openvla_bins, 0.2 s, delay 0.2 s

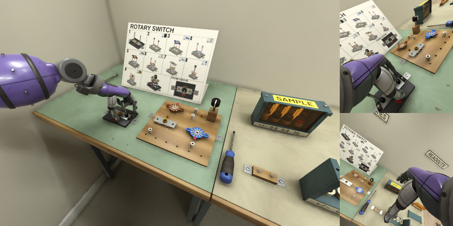R 189 -137 106, 0 74 67, 42 -61 67, 96, tips 15 -12 123, 21 106 124, 4 106 125, -13 107 122. L -169 1 554, 11 82 57, -77 43 -47, 38, tips 15 -10 125, 15 -83 125, 6 -44 74, -10 -40 66. Base. Head 25 42. Camera 394, 0 -74 -67

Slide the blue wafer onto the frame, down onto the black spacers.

128 128 128 128 128 128 255 128 128 128 128 128 128 128 128 128 128 128 128 128 122 123 128 128 128 103 128 128 128 128 128 128 128 128 128 128 128 128 128 128 128 128 128
